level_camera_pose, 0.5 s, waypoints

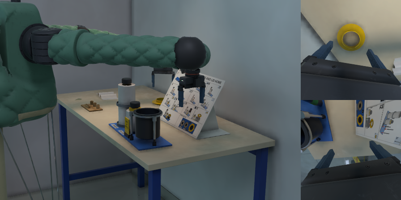R 186 516 2024, 0 100 0, 82 0 58, 110. L 77 585 2707, 0 100 -1, -99 0 17, 105. Base. Camera 697, 0 24 97, 100 0 0
R547629756500600500582500558110 L519646927500600499401500517105 B500500500

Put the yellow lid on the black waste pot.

L519668928500600500401500517105
